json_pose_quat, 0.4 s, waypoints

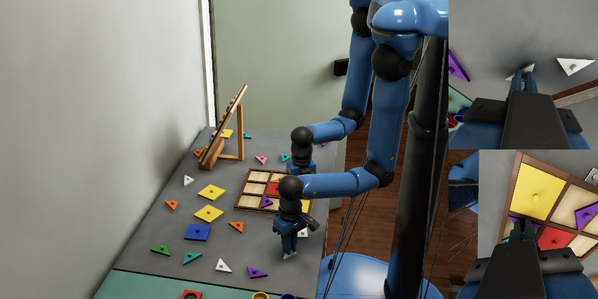R 312 74 834, -1 0 -100, 94 33 -1, 10. L 359 369 821, 0 0 -100, -77 -63 0, 11. Base. Camera 408 1610 1858, 10 -87 -48, -100 -9 -4
{"right": {"position": [0.312, 0.074, 0.834], "rotation": [0.002, -0.579, -0.816, 0.002], "gripper": 0.010}, "left": {"position": [0.359, 0.369, 0.821], "rotation": [0.001, -0.903, 0.429, 0.000], "gripper": 0.011}, "base": [0.000, 0.000, 0.000]}

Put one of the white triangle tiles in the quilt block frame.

{"right": {"position": [0.311, 0.077, 0.829], "rotation": [0.000, -0.579, -0.815, 0.001], "gripper": 0.000}, "left": {"gripper": 0.000}}
